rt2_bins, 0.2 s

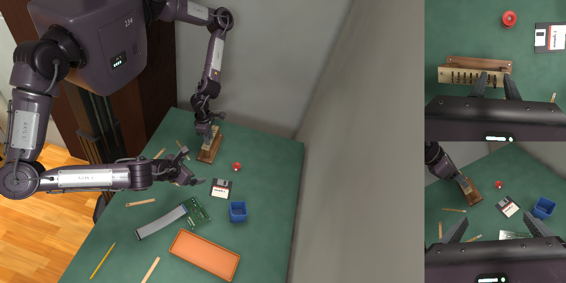R 420 -51 221, 19 71 -68, 95 -31 -5, 110. L 361 201 114, 26 6 -97, 18 -98 -1, 32. Base. Camera 730 -586 1077, -27 61 -75, 88 48 7

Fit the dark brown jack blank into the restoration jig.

0 128 128 128 128 128 128 0 128 128 128 128 128 128 254 128 128 128
